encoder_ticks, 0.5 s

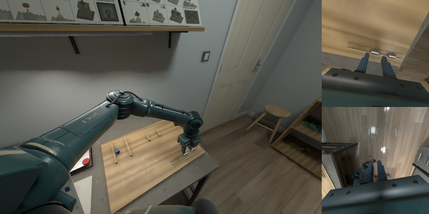R joints 100 102 -83 119 -84 105 -132, 286 -467 281, 0 -1 -100, -50 -87 1, 12. L joints 84 10 -108 78 88 -71 -62, 478 11 66, 0 0 -100, 76 -65 0, 36. Torso joints 438. Base. Camera 112 29 582, 77 27 -58, 33 -94 0
3181,3207,1104,3406,1092,3247,548,12,3003,2166,825,2930,3051,1242,1340,36,438,0,0,2048

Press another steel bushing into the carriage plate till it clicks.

3181,3207,1104,3406,1092,3247,548,12,2956,2152,810,2891,3022,1274,1329,36,438,0,0,2048
